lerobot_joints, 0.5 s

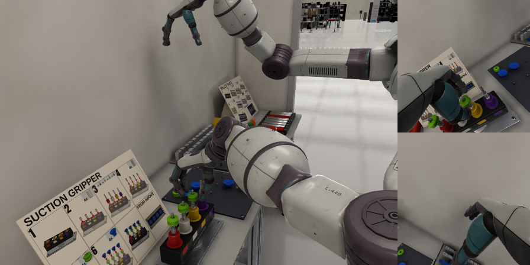R joints 97 11 -34 76 33 -111 31, 836 -54 583, 0 0 -100, 100 0 0, 119, tips 21 -14 152, 30 130 154, 6 130 155. L joints 58 71 -55 124 41 -65 55, 624 329 170, 9 1 -100, -100 1 -9, 41, tips 21 -27 153, 34 -89 155, 9 -89 155. Torso joints 543. Base. Camera 262 1032 670, 40 -84 -36, -91 -42 -4
{"right_j1.pos": 96.9, "right_j2.pos": 10.6, "right_j3.pos": -34.2, "right_j4.pos": 75.7, "right_j5.pos": 33.2, "right_j6.pos": -110.7, "right_j7.pos": 31.4, "right_grip.pos": 100, "right_thumb_x.pos": 21.3, "right_thumb_y.pos": -13.6, "right_thumb_z.pos": 151.9, "right_index_x.pos": 29.9, "right_index_y.pos": 129.6, "right_index_z.pos": 153.6, "right_middle_x.pos": 5.7, "right_middle_y.pos": 130.2, "right_middle_z.pos": 154.5, "left_j1.pos": 58.0, "left_j2.pos": 71.1, "left_j3.pos": -54.6, "left_j4.pos": 123.9, "left_j5.pos": 40.9, "left_j6.pos": -64.9, "left_j7.pos": 55.2, "left_grip.pos": 35, "left_thumb_x.pos": 20.8, "left_thumb_y.pos": -27.4, "left_thumb_z.pos": 153.3, "left_index_x.pos": 33.5, "left_index_y.pos": -88.8, "left_index_z.pos": 154.9, "left_middle_x.pos": 8.5, "left_middle_y.pos": -88.9, "left_middle_z.pos": 154.7, "t1.pos": 542.6, "forward.pos": 0.0, "left.pos": 0.0, "turn_left.pos": 0.0}

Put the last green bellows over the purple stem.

{"right_j1.pos": 96.9, "right_j2.pos": 10.6, "right_j3.pos": -34.2, "right_j4.pos": 75.7, "right_j5.pos": 33.2, "right_j6.pos": -110.6, "right_j7.pos": 31.4, "right_grip.pos": 100, "right_thumb_x.pos": 21.2, "right_thumb_y.pos": -13.5, "right_thumb_z.pos": 151.9, "right_index_x.pos": 30.0, "right_index_y.pos": 129.5, "right_index_z.pos": 153.6, "right_middle_x.pos": 5.7, "right_middle_y.pos": 130.2, "right_middle_z.pos": 154.5, "left_j1.pos": 60.4, "left_j2.pos": 69.8, "left_j3.pos": -53.4, "left_j4.pos": 124.2, "left_j5.pos": 42.7, "left_j6.pos": -69.3, "left_j7.pos": 55.4, "left_grip.pos": 35, "left_thumb_x.pos": 20.9, "left_thumb_y.pos": -27.0, "left_thumb_z.pos": 153.4, "left_index_x.pos": 33.2, "left_index_y.pos": -89.3, "left_index_z.pos": 154.8, "left_middle_x.pos": 8.5, "left_middle_y.pos": -90.3, "left_middle_z.pos": 155.0, "t1.pos": 542.6, "forward.pos": 0.0, "left.pos": 0.0, "turn_left.pos": 0.0}
